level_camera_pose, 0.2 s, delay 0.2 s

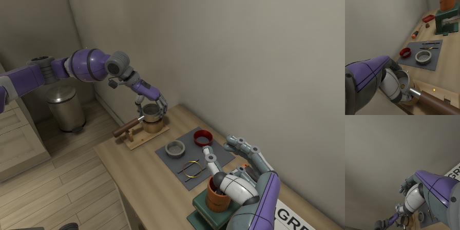R 76 277 227, -46 0 89, 87 17 46, 30, tips 15 24 124, 24 69 125, 6 70 125, -10 40 66. L -89 560 636, -1 100 -10, -100 0 8, 62, tips 14 -11 124, 21 -86 125, 4 -91 125, -12 -87 121. Base. Camera 646, 0 66 75, 100 1 0
R519569307454500589587517546030t500500500i500500500m500500500r500500500 L478640409499600490400500508062t500500500i500500500m500500500r500500500 B500500500

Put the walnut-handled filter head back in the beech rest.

Rr500500499 L478642409499600490400500508048t502451484i499526496m500518498r502509499
